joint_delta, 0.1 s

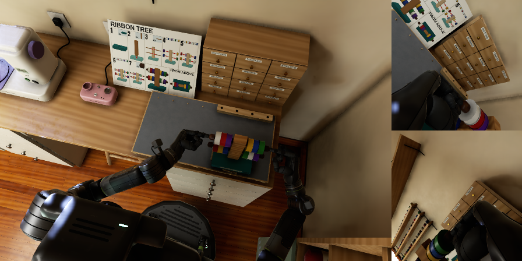R joints 4 22 12 85 136 -59 -21, 460 -259 206, 13 97 22, 91 -20 36, 0, tips 21 44 80, 17 50 125, 6 43 75, -10 40 66, -22 39 60. L joints 10 18 -45 128 -16 -54 140, 422 -28 208, 49 -87 -5, -80 -47 38, 0, tips 21 -44 80, 17 -49 125, 6 -44 75, -10 -40 66, -23 -38 60. Torso joints 319. Base. Camera 100 -119 1059, 36 15 -92, 38 -93 0

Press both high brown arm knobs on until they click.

R497495492510494503500500t500500500i500498499m500500500r500500501l500500500 L505488492490499502497500t501500500i500501500m500501501r500500500l500500500 B500500500
